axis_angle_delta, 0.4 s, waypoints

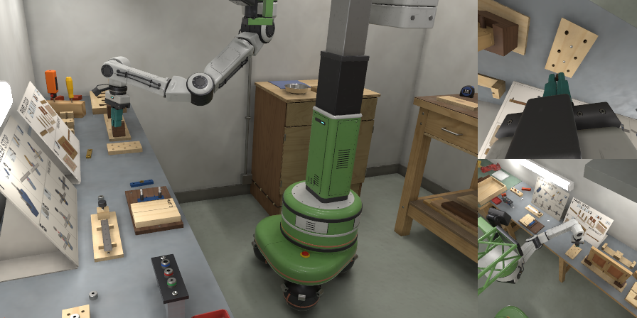R 897 -57 110, 11 -2 -99, -53 85 -8, 6. Base. Camera 1001 1582 622, -33 -86 -38, -94 35 4

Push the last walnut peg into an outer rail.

position: -3.0 -5.3 4.3; rotation: 0.36 -0.87 -0.34 26.0; gripper: 0.0
base: 0.0 0.0 0.0
